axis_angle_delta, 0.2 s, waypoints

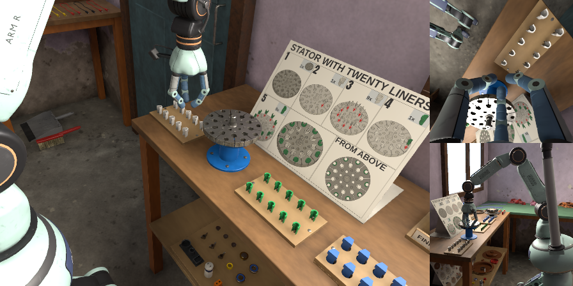R 429 132 131, 0 -1 -100, 99 16 0, 19, tips 0 -18 146, 15 9 147, -15 9 147. Base. Camera 16 -510 568, 50 62 -60, 81 -59 7

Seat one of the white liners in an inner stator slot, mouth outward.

position: 0.2 1.0 -5.5; rotation: 0.07 -0.04 -1.00 6.9; index: 0.0 0.0 0.0; middle: 0.0 0.0 0.0
base: 0.0 0.0 0.0
